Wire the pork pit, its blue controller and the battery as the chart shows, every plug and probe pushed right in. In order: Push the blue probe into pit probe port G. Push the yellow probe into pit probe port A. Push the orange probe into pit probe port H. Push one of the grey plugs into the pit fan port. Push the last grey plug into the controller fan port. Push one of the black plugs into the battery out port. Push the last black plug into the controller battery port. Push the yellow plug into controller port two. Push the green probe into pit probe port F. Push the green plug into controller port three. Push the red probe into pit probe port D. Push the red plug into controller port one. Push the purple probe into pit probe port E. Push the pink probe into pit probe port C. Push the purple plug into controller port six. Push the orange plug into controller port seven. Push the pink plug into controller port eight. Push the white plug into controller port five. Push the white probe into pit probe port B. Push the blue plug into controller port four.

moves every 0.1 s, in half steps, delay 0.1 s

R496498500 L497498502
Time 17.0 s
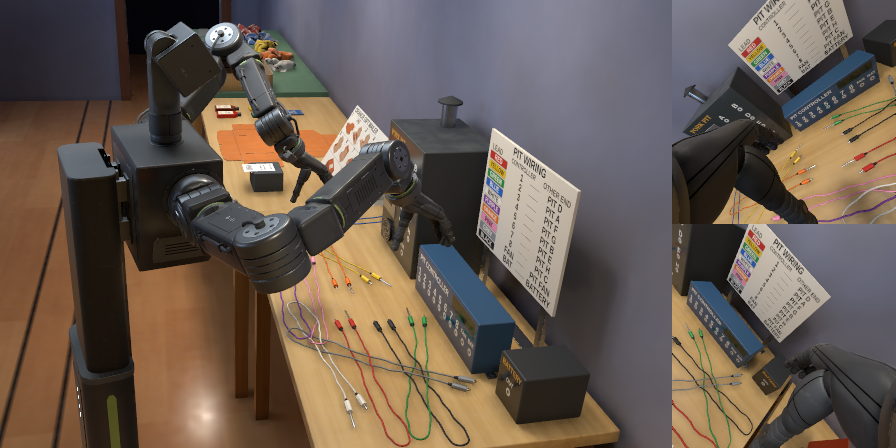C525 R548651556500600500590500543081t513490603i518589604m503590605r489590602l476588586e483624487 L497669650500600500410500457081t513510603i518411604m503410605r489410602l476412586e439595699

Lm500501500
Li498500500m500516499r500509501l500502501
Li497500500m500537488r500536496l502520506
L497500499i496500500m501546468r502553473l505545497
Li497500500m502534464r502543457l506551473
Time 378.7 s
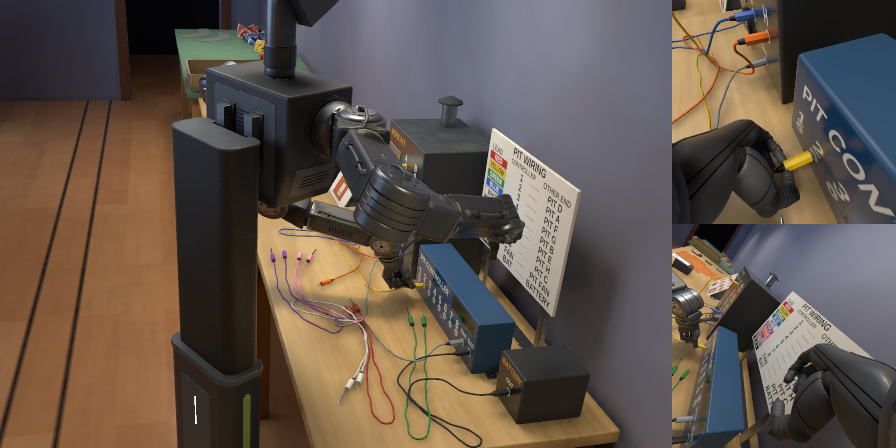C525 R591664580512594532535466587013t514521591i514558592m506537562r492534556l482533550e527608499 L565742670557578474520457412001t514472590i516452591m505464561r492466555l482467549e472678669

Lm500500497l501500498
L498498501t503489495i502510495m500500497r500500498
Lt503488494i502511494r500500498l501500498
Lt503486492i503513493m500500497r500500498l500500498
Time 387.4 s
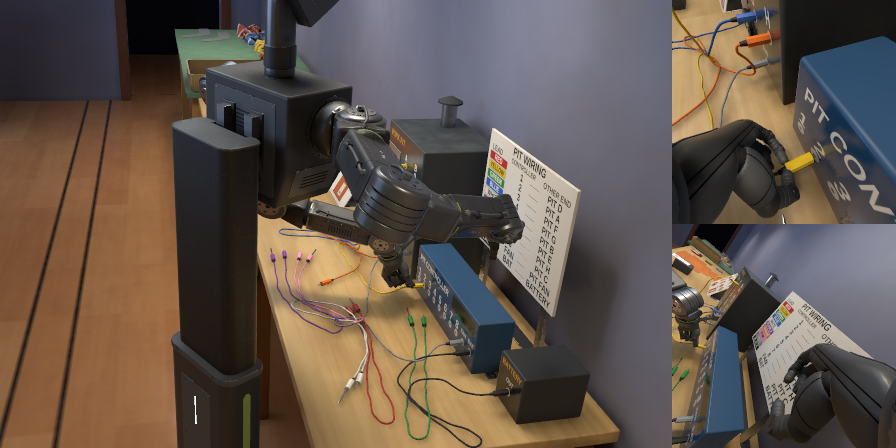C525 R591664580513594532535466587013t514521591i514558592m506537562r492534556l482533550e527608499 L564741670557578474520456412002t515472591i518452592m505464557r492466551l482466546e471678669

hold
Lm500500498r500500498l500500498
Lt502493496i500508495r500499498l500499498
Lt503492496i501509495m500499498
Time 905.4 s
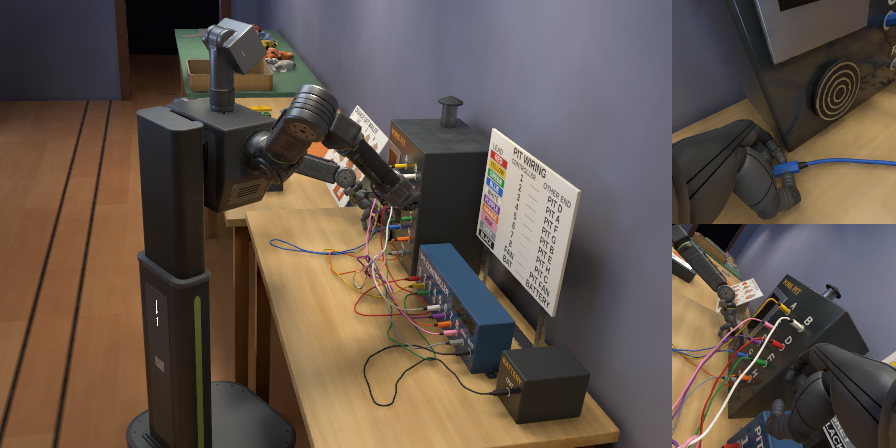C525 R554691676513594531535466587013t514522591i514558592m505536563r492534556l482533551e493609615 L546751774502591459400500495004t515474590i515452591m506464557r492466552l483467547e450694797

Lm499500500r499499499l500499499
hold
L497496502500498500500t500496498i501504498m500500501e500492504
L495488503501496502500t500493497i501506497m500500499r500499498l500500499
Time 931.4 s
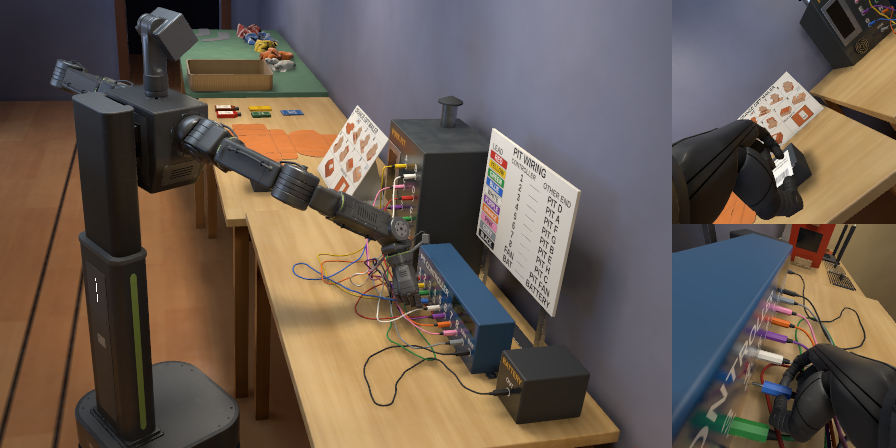C525 R568742652538591518500519402003t514527590i517547592m506538552r491537547l482535543e486664650 L400711848533594508408534479013t514479590i514442591m505464562r492466556l482467550e297651825

R505500501
R507500500
R505500501
hold
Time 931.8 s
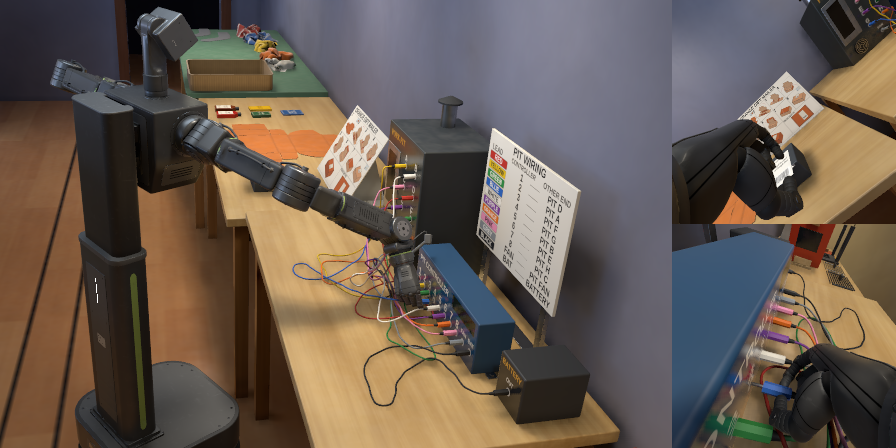C525 R569742652537591517499519402002t513527590i517547592m506538552r491537547l482535543e487666651 L400711848534594508408534479013t514479590i514442591m505464562r492466556l482467550e297651825

Rt502511495i501489493m500500501
R503500501t503512494i502488492
Rt503514493i502486491
Rt504515492i503485490
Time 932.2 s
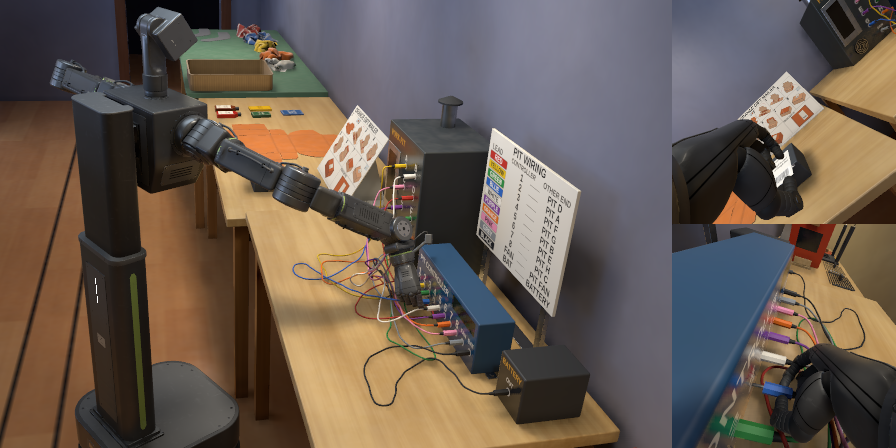C525 R569742652538591517499519402002t513528590i515547592m506538553r491537547l482535543e487666651 L400711848534594508408534479013t514479590i514442591m505464562r492466556l482467550e297651825

Rt504517491i504484489
R499500498i504483489
R496500498
R492500498
R489500497
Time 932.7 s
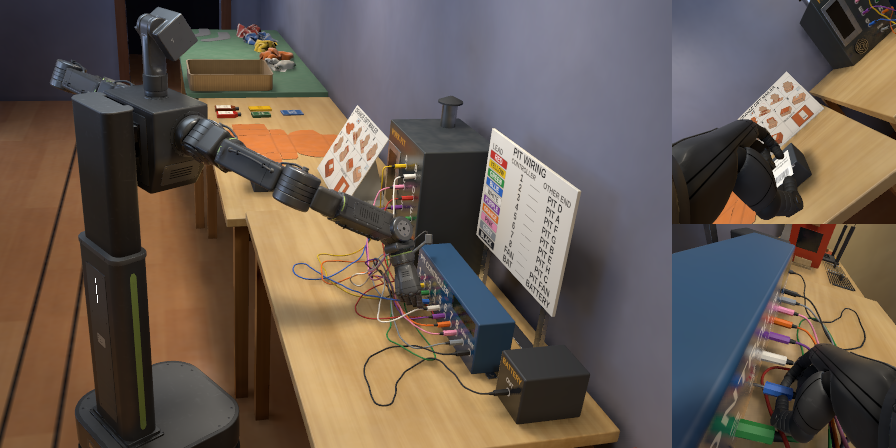C525 R569742652538591517499519402002t513528590i515547592m506538553r491537547l482535543e486665651 L400711848534594508408534479013t514479590i514442591m505464562r492466556l482467550e297651825

R489500497t504513494i503487492m500500499
Rt503509496i502492495
hold
R497498499
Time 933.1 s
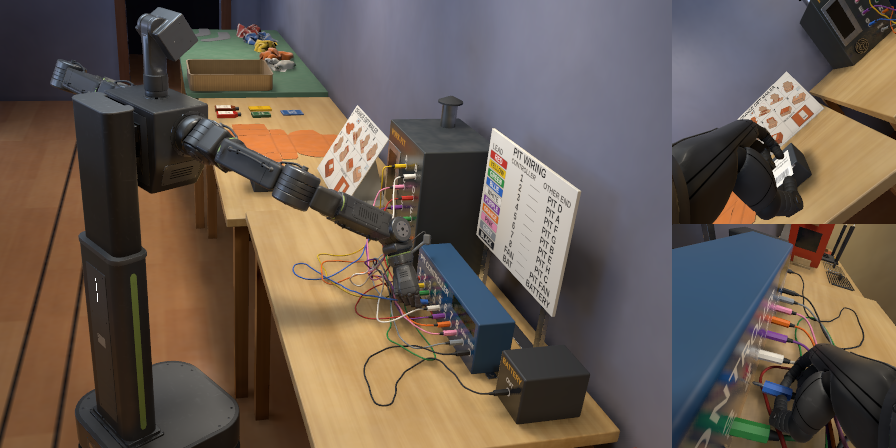C525 R567743652538591517499519402002t514528590i516547592m506538552r491537547l482535543e486665650 L400711848533594508408534479013t514479590i514442591m505464562r492466556l482467550e297651825

Ri500491495
hold
hold
hold
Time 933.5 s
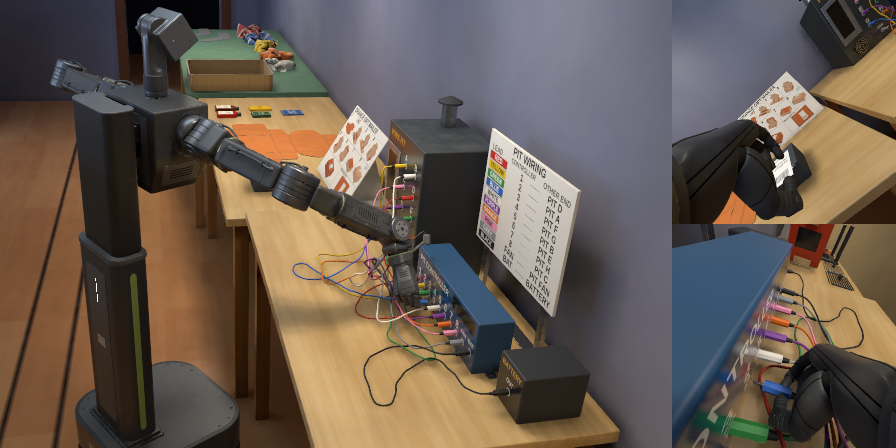C525 R567742652538591517499519402002t515528590i515547593m506538552r491537547l482535543e486665650 L400711848533594508408534479013t514479590i514442591m505464562r492466556l482467550e297651825

R498498501500496500500
R498496501501492497500
R501496502501490497500
R503494501501490497500
R504496502
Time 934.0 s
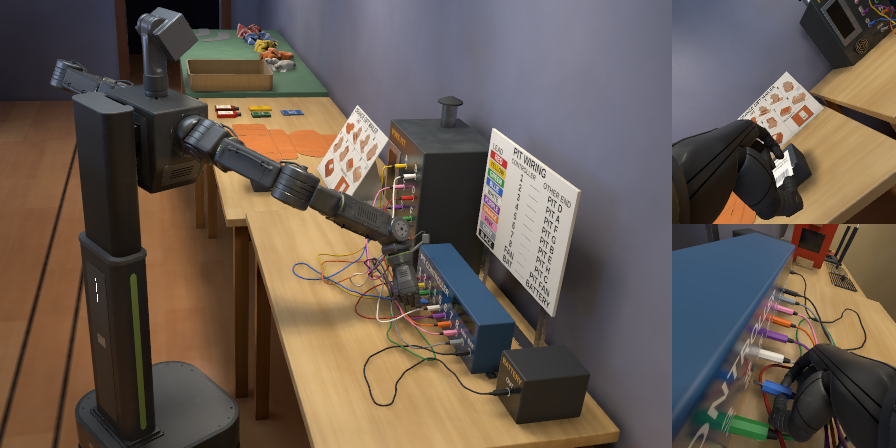C525 R568742652538591519503519402002t515528590i515547593m506538552r491537547l482535543e485664649 L400711848533594508408534479013t514479590i514442591m505464562r492466556l482467550e297651825

R505496501
R505498501
R505498501
hold
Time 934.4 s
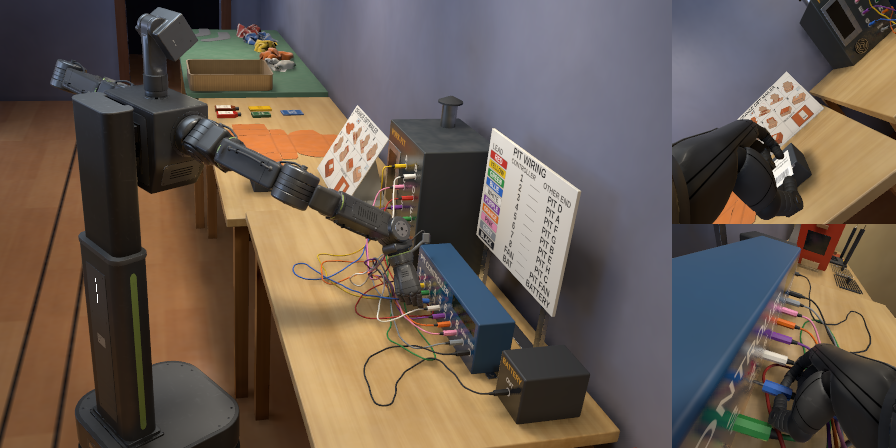C525 R569742653537591520505519402002t514528590i515547593m506538552r491537547l482535543e486664650 L400711848533594508408534479013t514479590i514442591m505464562r492466556l482467550e297651825

Rt501511496i502489494m500500501
Rt502512494i503488492
Rt502514493i502486491
Rt503515493i502485490
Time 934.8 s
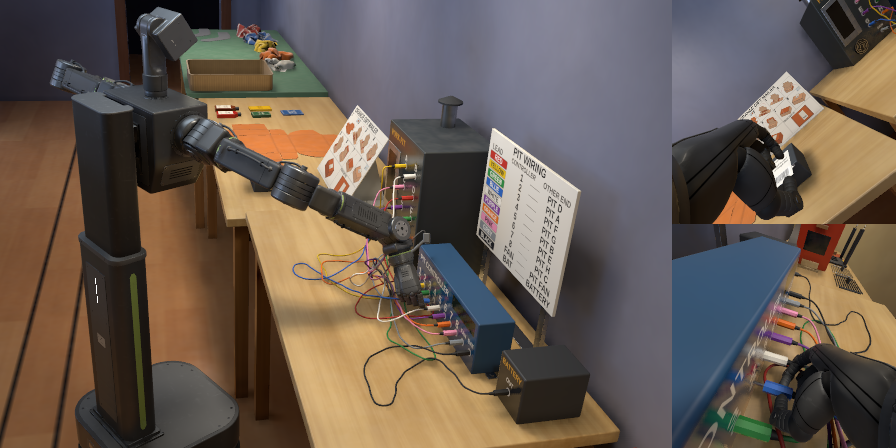C525 R569742652538591520505519402002t514528590i516547592m506538553r491537547l482535543e486664650 L400711848534594508408534479013t514479590i514442591m505464562r492466556l482467550e297651825

Rt503517491i504483489
R500498500i504483488
R497500499
R492500498
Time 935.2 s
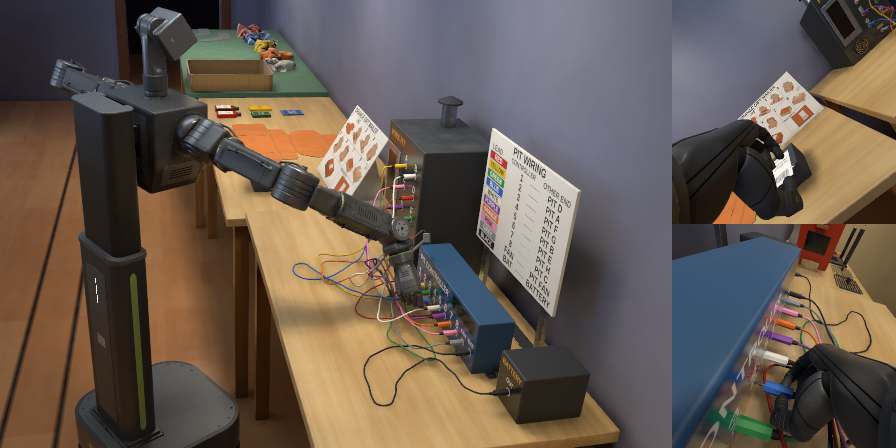C525 R569742653538591520505519402002t513528590i515547592m506538553r491537547l482535543e486664650 L400711848534594508408534479013t514479590i514442591m505464562r492466556l482467550e297651825

R489500497
R489498497t503515492i503485490
Rt502510496i502489494m500500499
Rt502508497i502491495
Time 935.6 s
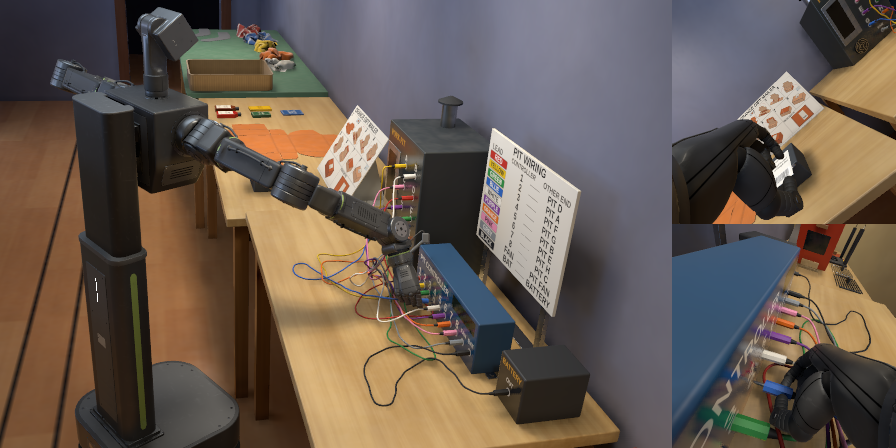C525 R568742652538590520505519402002t514528590i516547592m506538553r491537547l482535543e485663649 L400711848533594508408534479013t514479590i514442591m505464562r492466556l482467550e297651825

hold
hold
hold
hold
hold
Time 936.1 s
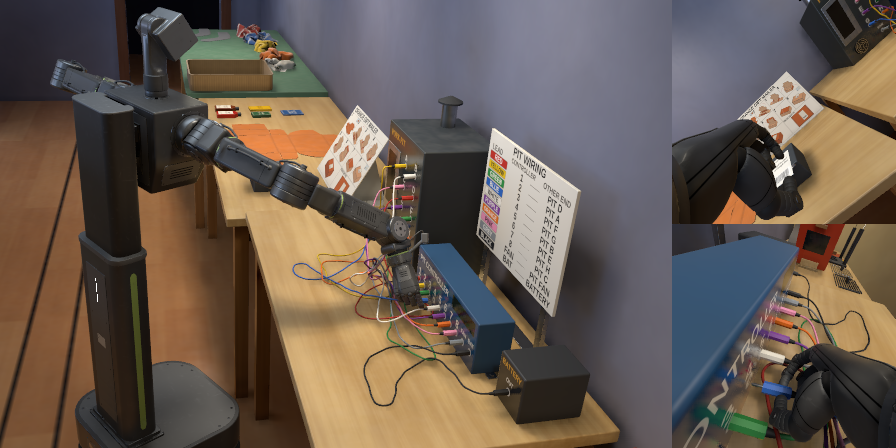C525 R568742652538591520505519402002t514528591i518547593m506538552r491537547l482535543e485663649 L400711848533594508408534479013t514479590i514442591m505464562r492466556l482467550e297651825

hold
R497498499501502497500
R498498501501504495500
R500496500503508493500
R501496502502510492500
R503496501
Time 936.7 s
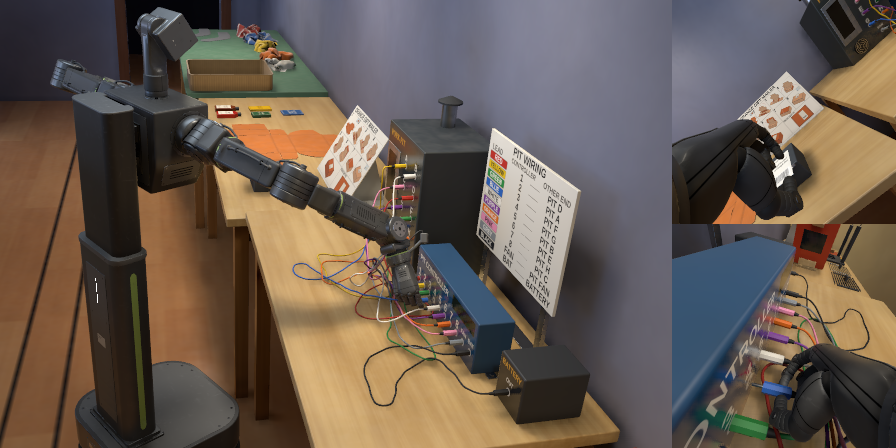C525 R568742652541589519502520402002t514528591i518547593m506538552r491537547l482535543e485663649 L400711848533594508408534479013t514479590i514442591m505464562r492466556l482467550e297651825

R505498501
R505498501
R505498501
hold
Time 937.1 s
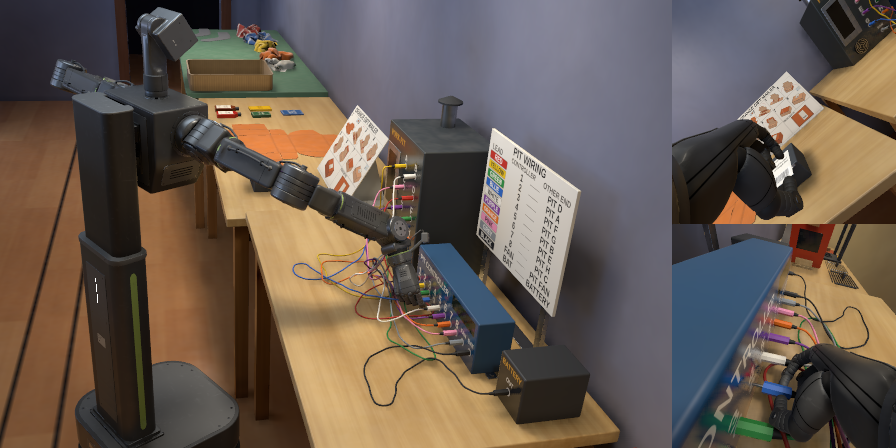C525 R569742653542589519501520402002t514528591i518547593m506538552r491537547l482535543e486664649 L400711848533594508408534479013t514479590i514442591m505464562r492466556l482467550e297651825

hold
R500498500
Rt502510496i500490494m500500501
Rt502511495i500488493
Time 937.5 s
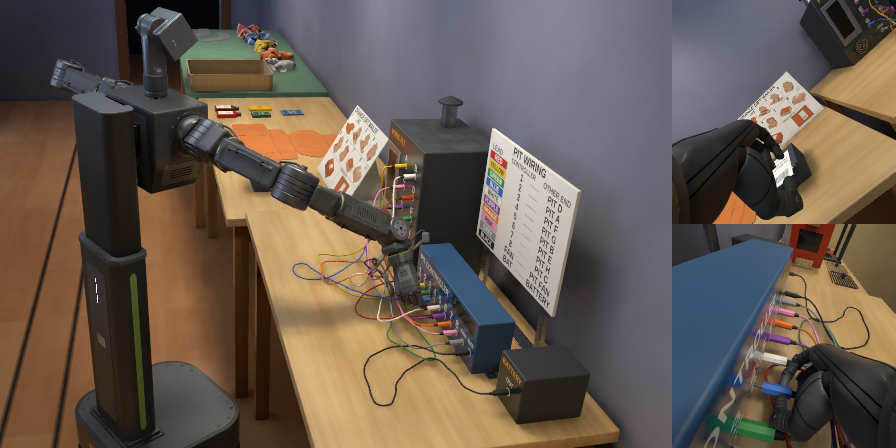C525 R569741653543589519501520402002t514528591i519547593m506538552r491537547l482535543e486664649 L400711848533594508408534479013t514479590i514442591m505464562r492466556l482467550e297651825

Rt502513494i499487492
Rt503515492i499486491
Rt502510495i500490494
Rt502509496i501491495
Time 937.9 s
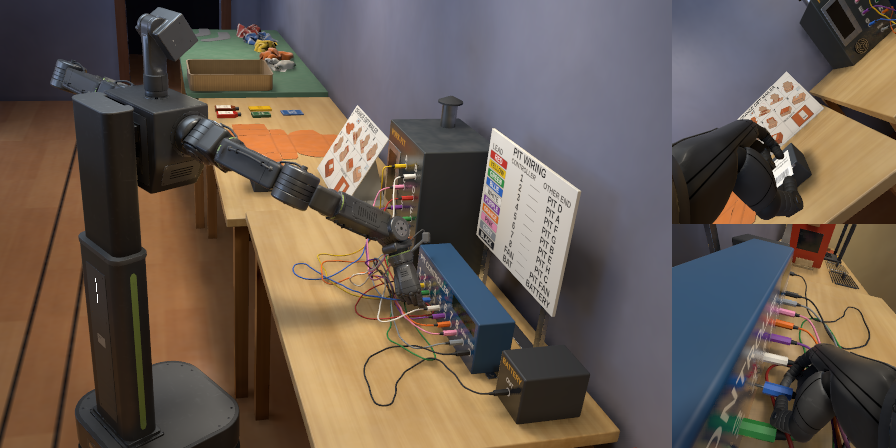C525 R569741653543589519501520402002t513528590i517547592m506538553r491537547l482535543e486664649 L400711848533594508408534479013t514479590i514442591m505464562r492466556l482467550e297651825

hold
Rt502509496
hold
R500500500497500499500
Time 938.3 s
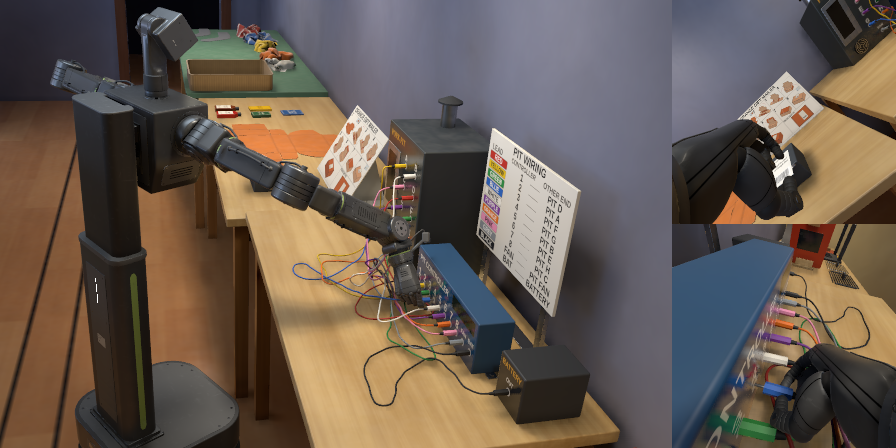C525 R569741653543588519501520402002t513528590i515547592m506538553r491537547l482535543e486664649 L400711848533594508408534479013t514479590i514442591m505464562r492466556l482467550e297651825

R502500499486500497500
R503502501484500496500
R504500502497500499500i502490494
R505500501515500502500t503512495i502489493
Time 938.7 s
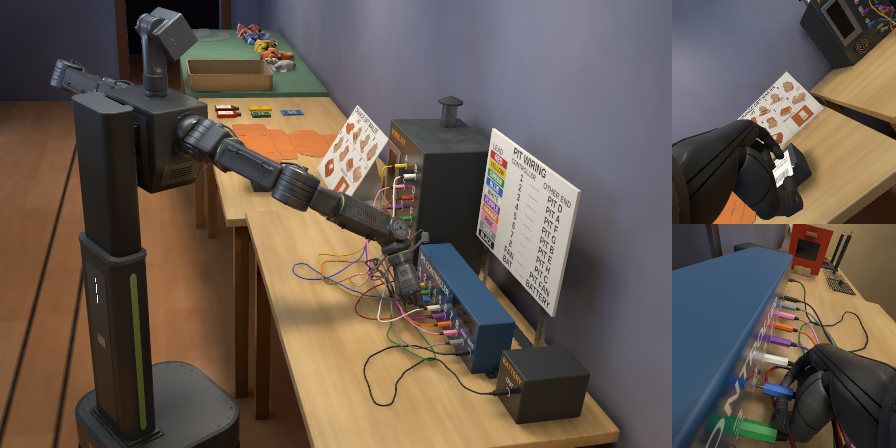C525 R570742653544589514501514401002t513528590i515547592m506538553r491537547l482535543e486665650 L400711848534594508408534479013t514479590i514442591m505464562r492466556l482467550e297651825

R504500500529500506500t504513494i503487492
R504500500525500506500t503515493i502485491
R505500501505500501500t504516491i502484489
R505500501486500497500t504518490i503483488
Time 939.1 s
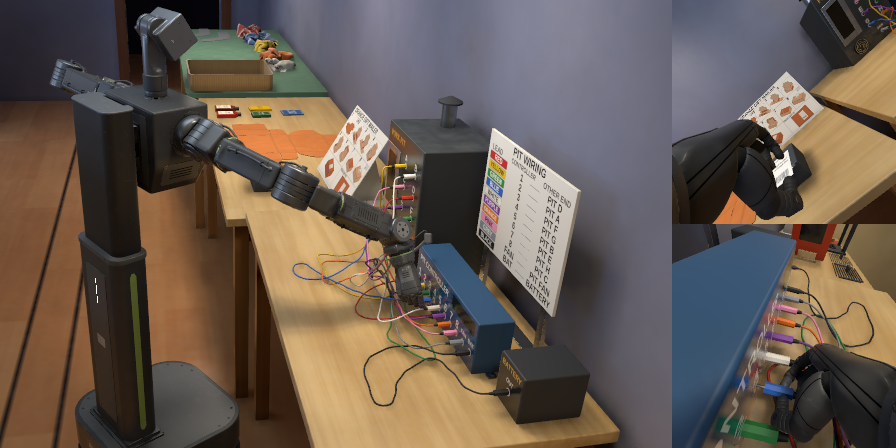C525 R570742653541588524501526403002t512528590i516547592m506538553r491537547l482535543e486664650 L400711848534594508408534479013t514479590i514442591m505464562r492466556l482467550e297651825

R504500502473500493500
R505500501475500494500t505517491
R507500503495500499500
R505502501515500502500
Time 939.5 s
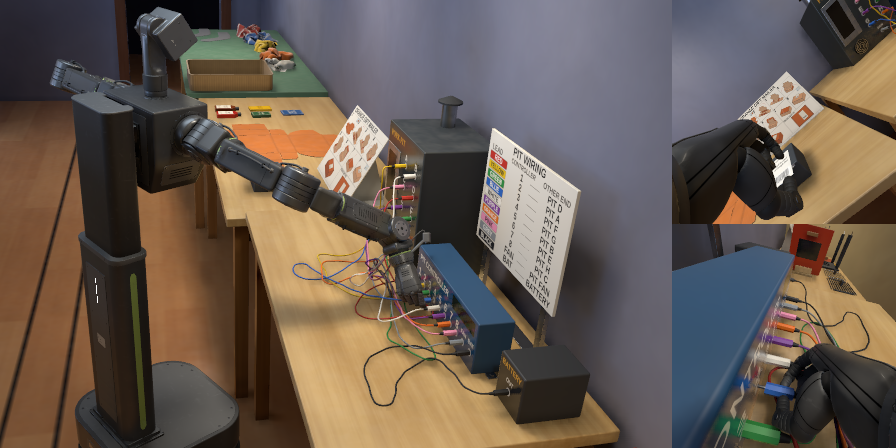C525 R571742653544589513501514401001t512528590i516547592m506538553r491537547l482535543e487666651 L400711848534594508408534479013t514479590i514442591m505464562r492466556l482467550e297651825

R505502501529500506500
R504500500526500505500
R504498500505500501500
R505500501486500497500
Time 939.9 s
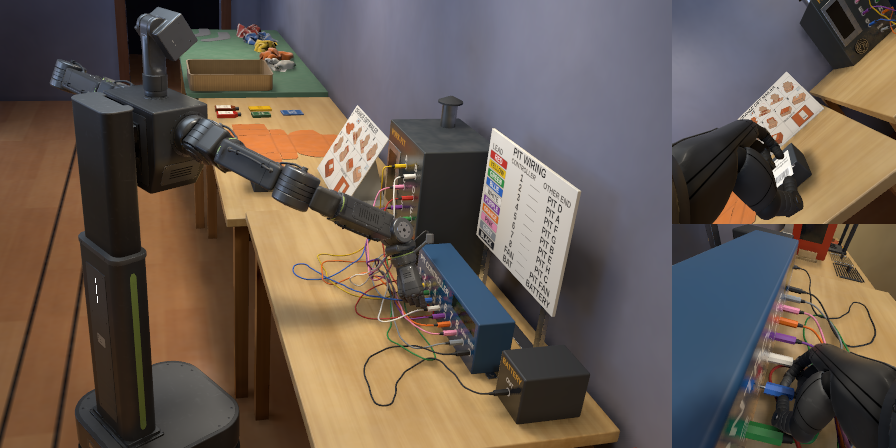C525 R571742653541588524501526404001t512528590i516547592m506538553r491537547l482535543e486665651 L400711848534594508408534479013t514479590i514442591m505464562r492466556l482467550e297651825

R507500503471500494500
R507500503475500494500
R505500504495500499500
R505500504510500501500
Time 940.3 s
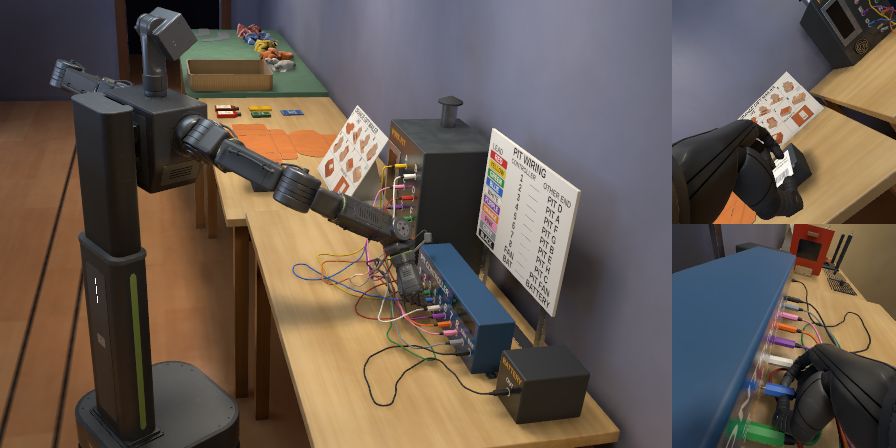C525 R571742653544589513501514401001t511529590i516547592m506538553r491537547l482535543e487667652 L400711848534594508408534479013t514479590i514442591m505464562r492466556l482467550e297651825

R504500502514500503500
hold
hold
hold
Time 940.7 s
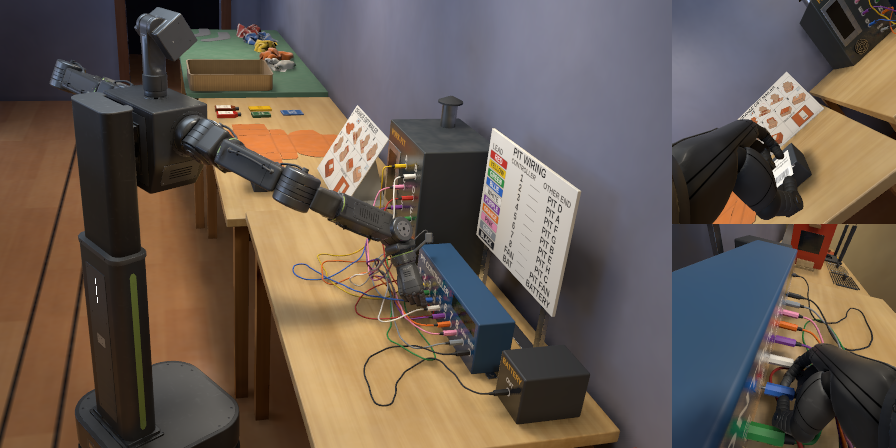C525 R571742653543589518501520402001t511529590i516547592m506538553r491537547l482535543e487666651 L400711848534594508408534479013t514479590i514442591m505464562r492466556l482467550e297651825

hold
R500500500t505516491i503484489
R501500502t504510495i501491494m500499503r501498502l500500501
Rt504501499i500502498m500498506r500498506l501498505
R501500502502498499500t503496501i499507500m500500506
R495500499501490495500t503495501i499507500m500500504l500499503
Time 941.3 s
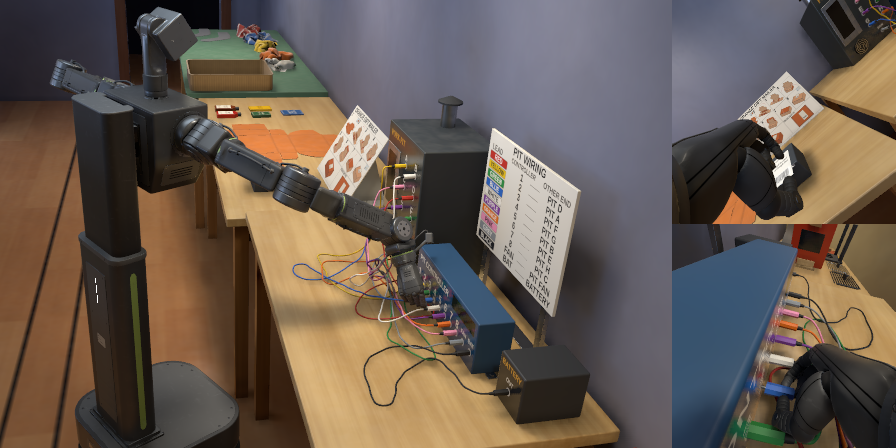C525 R571742653542589519501520402002t512528589i515549591m506536557r491534551l482534546e487666651 L400711848534594508408534479013t514479590i514442591m505464562r492466556l482467550e297651825

R486500497502478492500t502495501i499506500r500500503l500500501
R478502495503470489500i499505500m500500502l500500501
R475502494504470488500t500501501i500499501m500500503r500499503l501500503
R478502495504478491500t499504500i500496500
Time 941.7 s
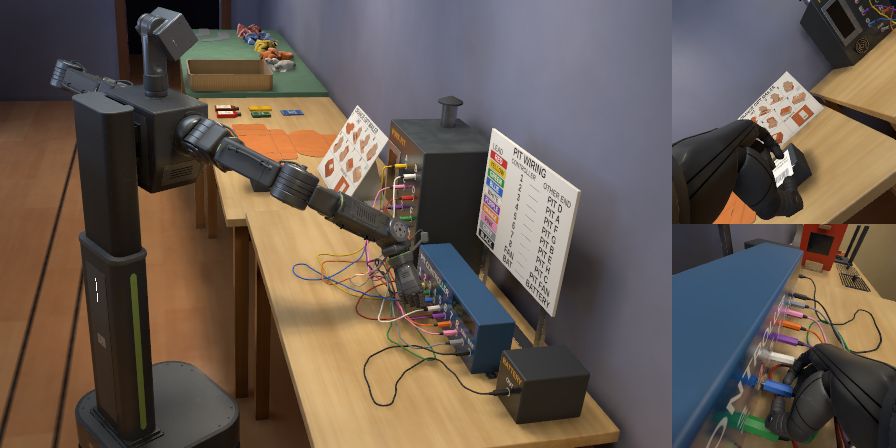C525 R570742654544586524513521403010t516523590i515555591m506537561r491534554l482533548e484661647 L400711848534594508408534479013t514479590i514442591m505464562r492466556l482467550e296651825

R486502497502486496500t499505500r500500501
Ri500495500
R495500499i501495500
Rt500502500i500501500
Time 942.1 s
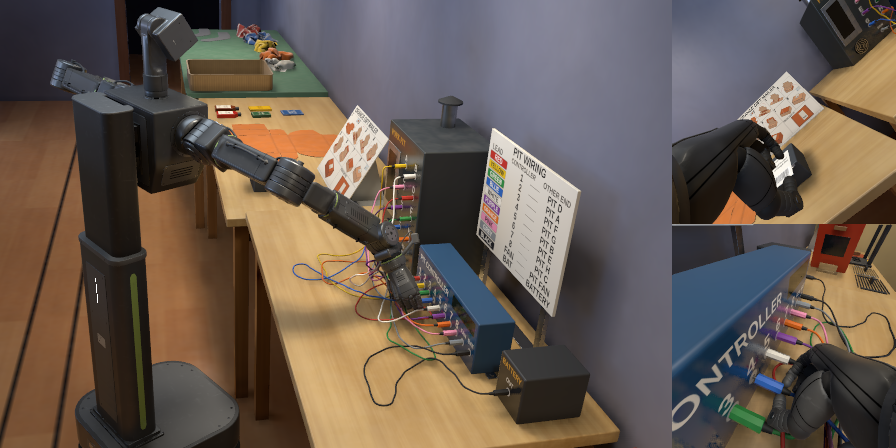C525 R568742653544585529521521405003t515528591i515550592m506536562r491534556l482533550e483659645 L400711848533594508408534479013t514479590i514442591m505464562r492466556l482467550e297651825

Rt499499499i500499499
Rt500502498i501496498m500500499r500500499l500500499
Rt500503498i501494498m500500497r500500497l500500498
Rt500504498i501494498
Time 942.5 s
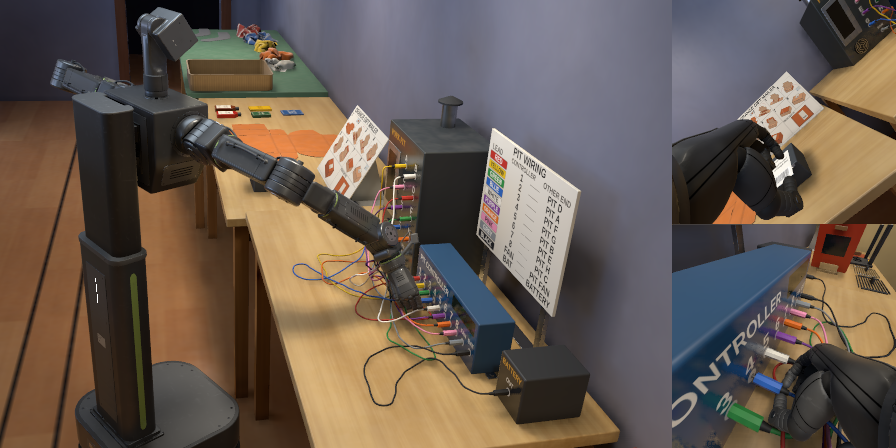C525 R567742653544585529521521405001t515529590i516548591m506537562r491534555l482533550e482659645 L400711848533594508408534479013t514479590i514442591m505464562r492466556l482467550e297651825

Rt500503499m500500497r500500498l501500498
Rm500500497r500500498l501500498
Rr500500498
Rt500504499m500500497r500500498l500500498
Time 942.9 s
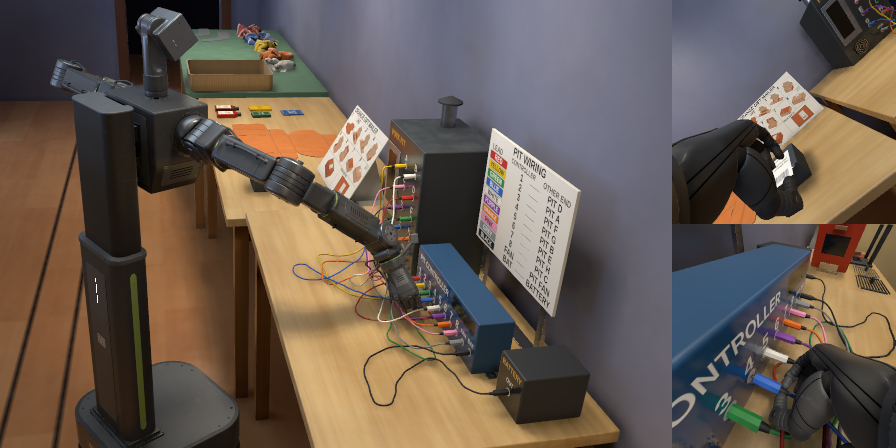C525 R567742653544585529521521405000t515529590i516547591m506537557r492534552l483533547e482659645 L400711848533594508408534479013t514479590i514442591m505464562r492466556l482467550e297651825

Rr500500498l500500498
R499498503
Rm500501498r500501498l500501498
hold
Rt501504498i501494498
Rt501505497i501493497m500500499r500501499l500501499
Rt501507497
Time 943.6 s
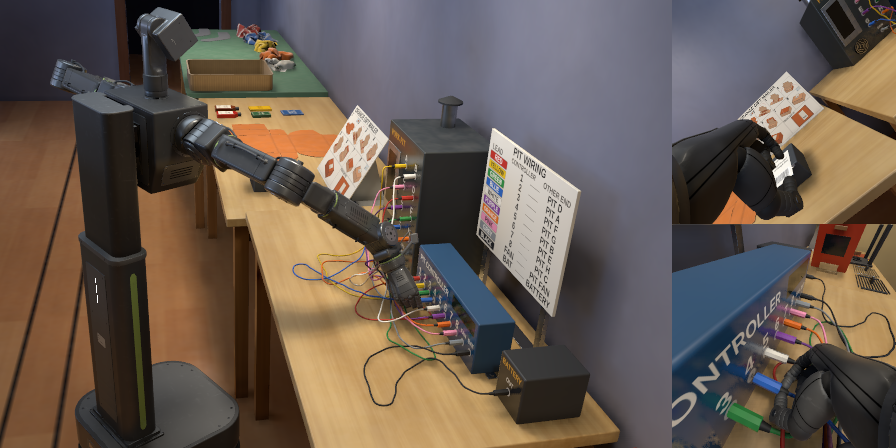C525 R567742653544585529521521405000t515530590i516546592m506538554r492535548l482535544e482659645 L400711848534594508408534479013t514479590i514442591m505464562r492466556l482467550e297651825

Rt501508497i502492496r500501499
R503498501507500500500t501512494i502488493
R507498500517500501500t502516491i503484490
R510496501i502484489
